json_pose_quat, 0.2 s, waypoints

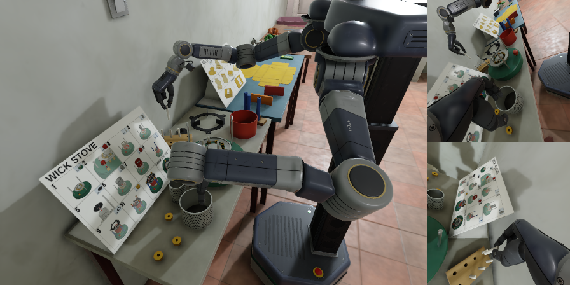R 657 -17 233, 1 0 -100, 69 72 1, 0, tips 15 36 124, 16 55 126, 7 44 64, -10 41 57, -22 41 52. L 405 400 204, 0 0 -100, -25 97 0, 39, tips 15 -20 124, 23 -73 126, 6 -74 126, -10 -40 65, -21 -39 60. Base. Camera 265 828 700, 18 -78 -59, -98 -20 -4
{"right": {"position": [0.657, -0.017, 0.233], "rotation": [0.003, 0.374, 0.927, 0.002], "gripper": 0.000, "thumb": [0.015, 0.036, 0.124], "index": [0.016, 0.055, 0.126], "middle": [0.007, 0.044, 0.064], "ring": [-0.010, 0.041, 0.057], "little": [-0.022, 0.041, 0.052]}, "left": {"position": [0.405, 0.400, 0.204], "rotation": [0.002, -0.128, 0.992, -0.001], "gripper": 0.039, "thumb": [0.015, -0.020, 0.124], "index": [0.023, -0.073, 0.126], "middle": [0.006, -0.074, 0.126], "ring": [-0.010, -0.040, 0.065], "little": [-0.021, -0.039, 0.060]}, "base": [0.000, 0.000, 0.000]}

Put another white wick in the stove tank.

{"right": {"position": [0.630, -0.001, 0.269], "rotation": [0.000, 0.383, 0.924, 0.004], "thumb": [0.016, 0.048, 0.120], "index": [0.018, 0.043, 0.122], "middle": [0.007, 0.045, 0.062], "ring": [-0.010, 0.042, 0.057], "little": [-0.022, 0.042, 0.051]}, "left": {"rotation": [0.002, -0.127, 0.992, -0.001], "thumb": [0.014, -0.019, 0.124]}}
